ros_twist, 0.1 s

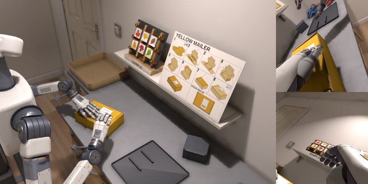R 426 -99 976, 74 57 -34, 27 21 94, 60, tips 15 9 125, 21 84 125, 4 84 125, -13 85 121, -27 87 109. L 413 126 865, 6 -10 -99, -39 92 -12, 31, tips 55 -104 75, 26 -143 98, 4 -156 99, -18 -146 97, -40 -123 85. Base. Camera -51 -1027 1899, 49 65 -58, 79 -61 -1

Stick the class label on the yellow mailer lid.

right_twist: {linear: {x: 0.000, y: 0.000, z: 0.000}, angular: {x: 0.00, y: 0.00, z: 0.00}}
right_gripper: {position: 0.060}
right_thumb: {thumb_x: 0.000, thumb_y: 0.000, thumb_z: 0.000}
right_index: {index_x: 0.000, index_y: 0.000, index_z: 0.000}
right_middle: {middle_x: 0.000, middle_y: 0.000, middle_z: 0.000}
right_ring: {ring_x: 0.000, ring_y: 0.000, ring_z: 0.000}
right_little: {little_x: 0.000, little_y: 0.000, little_z: 0.000}
left_twist: {linear: {x: -0.010, y: 0.017, z: 0.105}, angular: {x: 0.00, y: 0.00, z: 0.00}}
left_gripper: {position: 0.028}
left_thumb: {thumb_x: 0.000, thumb_y: 0.000, thumb_z: 0.000}
left_index: {index_x: 0.000, index_y: 0.000, index_z: 0.000}
left_middle: {middle_x: 0.000, middle_y: 0.000, middle_z: 0.000}
left_ring: {ring_x: 0.000, ring_y: 0.000, ring_z: 0.000}
left_little: {little_x: 0.000, little_y: 0.000, little_z: 0.000}
cmd_vel: {linear: {x: 0.000, y: 0.000}, angular: {z: 0.00}}
